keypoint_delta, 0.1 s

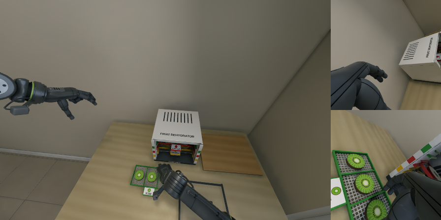R -15 662 222, 0 100 0, -41 0 91, 60, tips 12 3 104, 20 75 105, 6 76 105, -8 34 55, -18 33 50. L -310 296 335, 15 98 15, -68 21 -70, 77, tips 13 6 104, 20 -84 105, 5 -84 105, -8 -33 55, -18 -33 50. Base. Camera 718, 0 67 75, 100 0 0

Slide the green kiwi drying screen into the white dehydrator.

R482497487519499511482499488i500500500m500500500r500500500l500500500 L500500500t500501500i500499500m500500500r500500499l500500500 B500500500
